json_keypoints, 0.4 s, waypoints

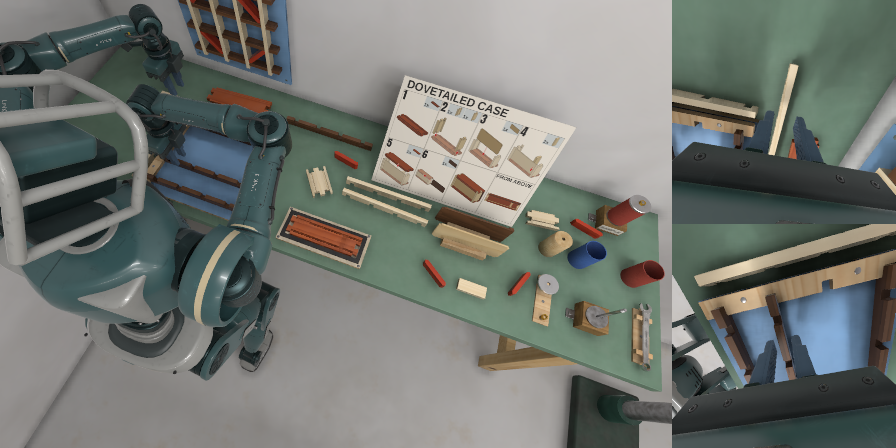R 342 136 935, 0 0 -100, 100 0 0, 22. L 551 259 951, 0 -1 -100, 100 0 0, 28. Base. Camera -62 -432 1783, 40 10 -91, 35 -94 6
{"right": {"points": [341.8, 135.7, 1054.9, 320.6, 136.0, 934.9, 363.1, 136.0, 934.9]}, "left": {"points": [551.2, 259.8, 1071.4, 575.3, 258.8, 951.4, 526.9, 258.6, 951.4]}, "base": [0.0, 0.0, 0.000]}

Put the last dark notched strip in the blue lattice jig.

{"right": {"points": [441.4, 29.2, 1080.1, 417.1, 29.5, 960.1, 465.6, 29.5, 960.1]}, "left": {"points": [551.2, 260.9, 1071.2, 575.3, 260.8, 951.2, 526.9, 260.9, 951.2]}}
